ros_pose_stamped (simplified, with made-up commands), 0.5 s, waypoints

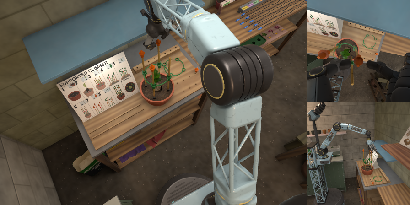R 844 -127 1281, 15 -9 -98, 27 -95 13, 40, tips 0 -32 157, 30 125 157, 0 31 160, -30 125 157. Base. Camera 209 182 2051, 40 -16 -90, -44 -90 -3
pose: {position: {x: 0.8435, y: -0.1272, z: 1.2815}, orientation: {x: 0.986, y: 0.139, z: 0.067, w: 0.056}}
gripper: {position: 0.0398}
thumb: {thumb_x: 0.0000, thumb_y: -0.0324, thumb_z: 0.1574}
index: {index_x: 0.0303, index_y: 0.1245, index_z: 0.1568}
middle: {middle_x: 0.0000, middle_y: 0.0306, middle_z: 0.1599}
ring: {ring_x: -0.0303, ring_y: 0.1248, ring_z: 0.1567}
base: {forward: 0.0000, left: 0.0000, turn_left: 0.000}

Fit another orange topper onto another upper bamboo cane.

pose: {position: {x: 0.8435, y: -0.1267, z: 1.2798}, orientation: {x: 0.985, y: 0.139, z: 0.075, w: 0.064}}
gripper: {position: 0.0344}
thumb: {thumb_x: 0.0000, thumb_y: -0.0289, thumb_z: 0.1574}
index: {index_x: 0.0303, index_y: 0.1243, index_z: 0.1572}
middle: {middle_x: 0.0000, middle_y: 0.0271, middle_z: 0.1599}
ring: {ring_x: -0.0303, ring_y: 0.1254, ring_z: 0.1565}
base: {forward: -0.0002, left: 0.0000, turn_left: 0.000}
